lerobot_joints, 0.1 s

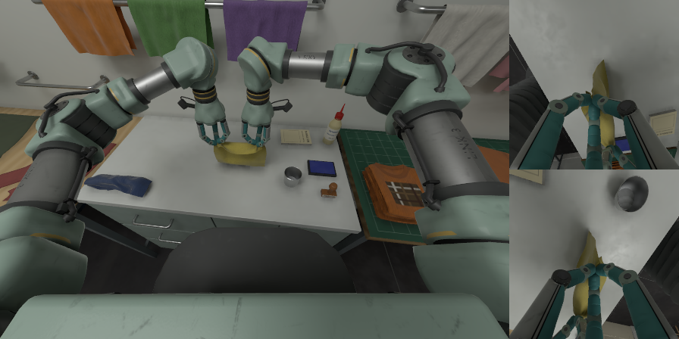R joints 101 12 -98 83 -111 103 55, 527 -10 583, 0 0 -100, -96 29 0, 0, tips 0 -6 147, 6 7 147, -7 4 144. L joints 86 27 -74 90 134 -131 -61, 535 127 583, 0 -2 -100, 99 16 -1, 0, tips 0 5 146, 8 -7 146, -7 -4 143. Torso joints 346. Base. Head 0 52. Camera 103 0 973, 62 0 -79, 0 -100 0
{"right_j1.pos": 101.5, "right_j2.pos": 11.6, "right_j3.pos": -98.3, "right_j4.pos": 82.7, "right_j5.pos": -110.8, "right_j6.pos": 103.3, "right_j7.pos": 54.6, "right_grip.pos": 0, "right_thumb_x.pos": 0.0, "right_thumb_y.pos": -5.7, "right_thumb_z.pos": 147.0, "right_index_x.pos": 6.1, "right_index_y.pos": 6.7, "right_index_z.pos": 146.9, "right_middle_x.pos": -7.4, "right_middle_y.pos": 4.3, "right_middle_z.pos": 143.7, "left_j1.pos": 86.0, "left_j2.pos": 26.7, "left_j3.pos": -73.6, "left_j4.pos": 90.3, "left_j5.pos": 134.1, "left_j6.pos": -130.6, "left_j7.pos": -60.6, "left_grip.pos": 0, "left_thumb_x.pos": 0.0, "left_thumb_y.pos": 5.0, "left_thumb_z.pos": 146.3, "left_index_x.pos": 7.6, "left_index_y.pos": -6.9, "left_index_z.pos": 146.4, "left_middle_x.pos": -6.8, "left_middle_y.pos": -3.5, "left_middle_z.pos": 143.0, "t1.pos": 346.5, "forward.pos": 0.0, "left.pos": 0.0, "turn_left.pos": 0.0, "pan.pos": -0.1, "tilt.pos": 51.7}

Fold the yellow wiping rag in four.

{"right_j1.pos": 102.7, "right_j2.pos": 11.2, "right_j3.pos": -96.5, "right_j4.pos": 88.4, "right_j5.pos": -110.6, "right_j6.pos": 104.5, "right_j7.pos": 61.2, "right_grip.pos": 6, "right_thumb_x.pos": 0.0, "right_thumb_y.pos": 12.0, "right_thumb_z.pos": 136.1, "right_index_x.pos": -14.6, "right_index_y.pos": -8.2, "right_index_z.pos": 131.8, "right_middle_x.pos": 6.2, "right_middle_y.pos": -3.7, "right_middle_z.pos": 134.0, "left_j1.pos": 88.6, "left_j2.pos": 30.7, "left_j3.pos": -75.4, "left_j4.pos": 97.5, "left_j5.pos": 138.3, "left_j6.pos": -130.4, "left_j7.pos": -57.6, "left_grip.pos": 4, "left_thumb_x.pos": 0.0, "left_thumb_y.pos": -11.4, "left_thumb_z.pos": 136.5, "left_index_x.pos": -12.0, "left_index_y.pos": 7.3, "left_index_z.pos": 132.5, "left_middle_x.pos": 5.8, "left_middle_y.pos": 3.3, "left_middle_z.pos": 135.0, "t1.pos": 346.5, "forward.pos": 0.0, "left.pos": 0.2, "turn_left.pos": 0.0, "pan.pos": -0.1, "tilt.pos": 51.7}
